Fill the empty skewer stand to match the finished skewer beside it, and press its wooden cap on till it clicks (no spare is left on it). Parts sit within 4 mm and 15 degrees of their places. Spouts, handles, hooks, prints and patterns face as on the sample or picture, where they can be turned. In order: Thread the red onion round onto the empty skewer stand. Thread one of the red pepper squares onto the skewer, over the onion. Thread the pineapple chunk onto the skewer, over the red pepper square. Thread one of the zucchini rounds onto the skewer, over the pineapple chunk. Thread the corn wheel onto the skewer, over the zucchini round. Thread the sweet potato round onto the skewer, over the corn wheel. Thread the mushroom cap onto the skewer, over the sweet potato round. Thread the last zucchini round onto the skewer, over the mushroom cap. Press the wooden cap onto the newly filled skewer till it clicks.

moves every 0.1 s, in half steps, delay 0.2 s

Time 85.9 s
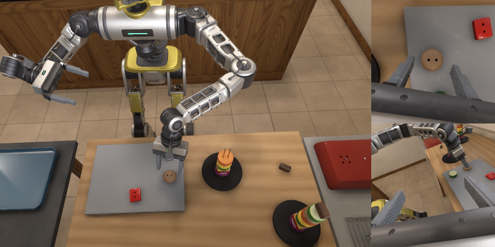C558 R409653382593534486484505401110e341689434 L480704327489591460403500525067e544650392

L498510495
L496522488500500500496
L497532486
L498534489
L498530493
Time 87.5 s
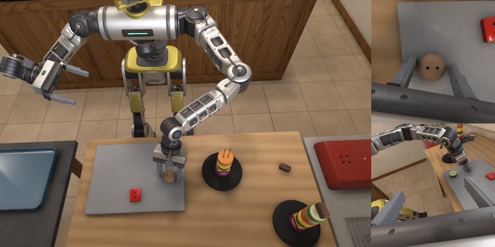C558 R409653382593534486484505401110e341689434 L479713324489591459403500526060e541655391

hold
L500492500
L500480500500498500500
L502460501
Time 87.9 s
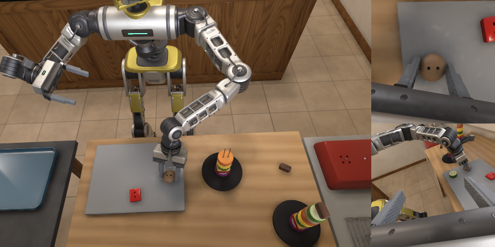C558 R409653382593534486484505401110e341689434 L479713324489591459403500526047e541655391

L507440503500498500500
L524428509
L546430519500498500500
L567432525500496500500
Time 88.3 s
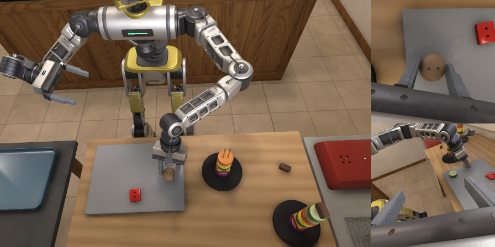C558 R409653382593534486484505401110e341689434 L480705324489591459403500524047e542651392

L581432530
L585434534500498500500
L587434535500496500500
L589434536e554470556
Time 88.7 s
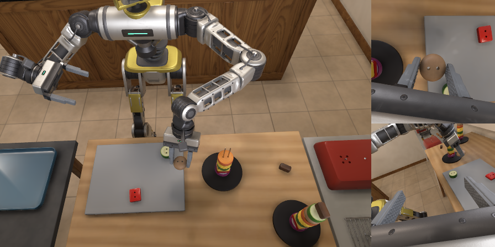C558 R409653382593534486484505401110e341689434 L493690329490591459403500523047e553645399

L589434536503496499500
L587434535
L584438534500496500500
L574444530
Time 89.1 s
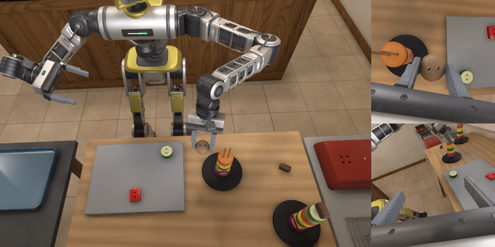C558 R409653382593534486484505401110e341689434 L512676337491591458402500520047e566640411

L559454524
L543468516501498498500
L526482510
L513492505
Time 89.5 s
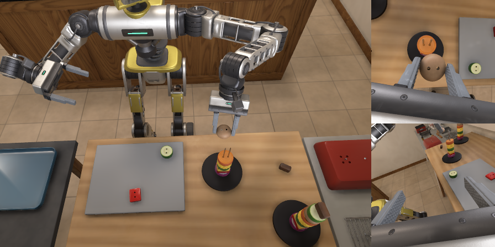C558 R409653382593534486484505401110e341689434 L527664344492590458402500519047e572638422

L504496501
hold
hold
hold
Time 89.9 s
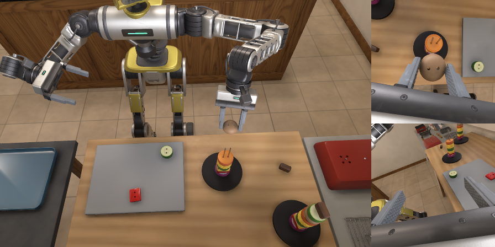C558 R409653382593534486484505401110e341689434 L531661345493591458402500518047e573638424

L499500487500500500497
L495500473
L492504459
L491504450500502500500
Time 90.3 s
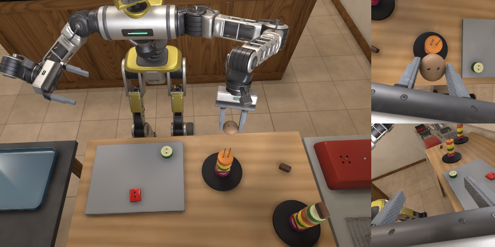C558 R409653382593534486484504401110e341689434 L531661343493591458402500518046e573637423

L491506450
L493510457
L496512471
L498512482
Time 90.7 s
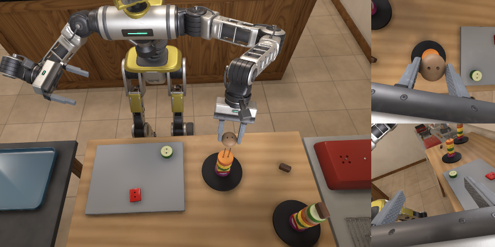C558 R409653382593534486484505401110e341689434 L529662333492591459402500519046e568637415

L498514493
L499520497
L500530500
L500538500
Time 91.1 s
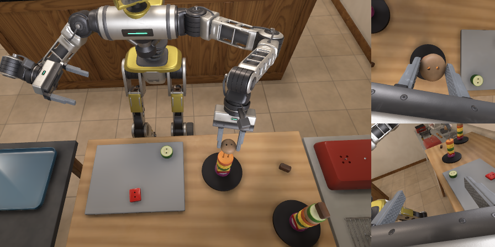C558 R409653382593534486484505401110e341689434 L528665330492591458402500519046e566637413

L500554500
L500564500
L500558500
L500548500e504508506
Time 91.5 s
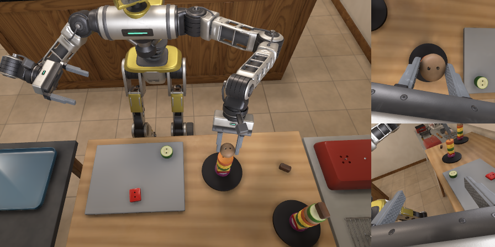C558 R409653382593534486484504401110e341689434 L528673330492590458402500519046e568640414

L500540500
L500532500
L500522500
hold
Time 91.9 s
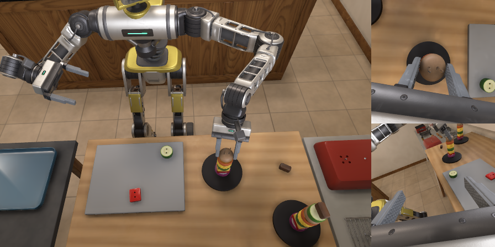C558 R409653382593534486484504401110e341689434 L528681330492590458402500519046e569642415

hold
L500504500502502501513
L500502500502502501519
L500500500
L500496504
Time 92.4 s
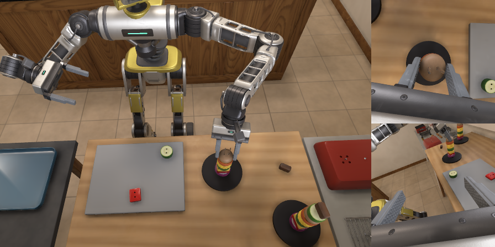C558 R409653382593534486484504401110e341689434 L528683330492590458402500519054e569643415

L503490516
L506486530
L506480553
L496482573500502500500
